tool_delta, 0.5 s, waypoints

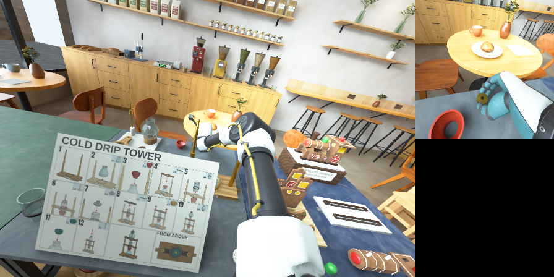R 18 484 765, -40 88 27, 57 0 82, 22, tips 15 28 124, 24 66 125, 6 65 124, -10 41 58, -21 39 53. Base. Head -57 23. Camera 1273, 10 50 86, 98 -19 0

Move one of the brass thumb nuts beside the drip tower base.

R537503394497500506485t503526491i498486496m500488496r500501499l500501499 B500500500 E500500
